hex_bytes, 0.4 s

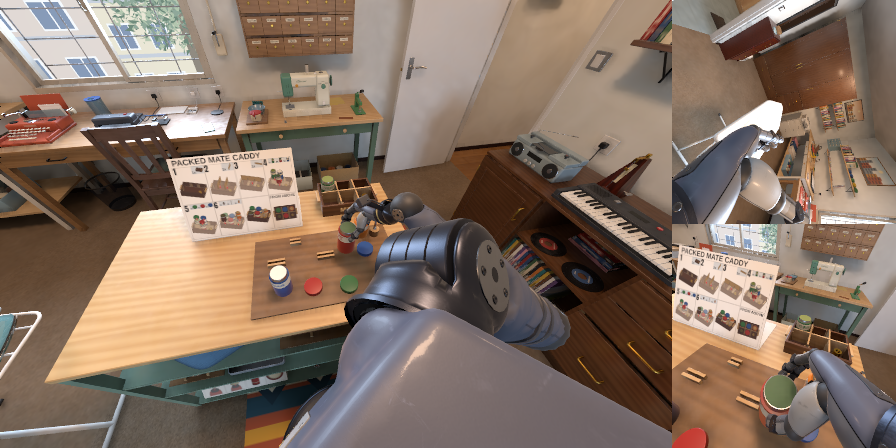R 39 523 457, -45 88 -11, -21 1 98, 51, tips 15 12 124, 24 79 125, 6 78 126, -9 40 58, -21 39 53. L -607 101 -82, -67 -17 72, 71 -42 57, 96, tips 15 12 123, 21 -106 124, 4 -106 125, -13 -107 122, -28 -104 102. Base. Head -57 47. Camera 675, 0 74 68, 100 0 0

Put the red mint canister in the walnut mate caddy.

833BAD5896527F8B0B9DC80283D7F07FE7F17FE7FF7E37FE8008008007FB8107F2800800800800800800000800800800800800800800800800800800800800800800800800800800800
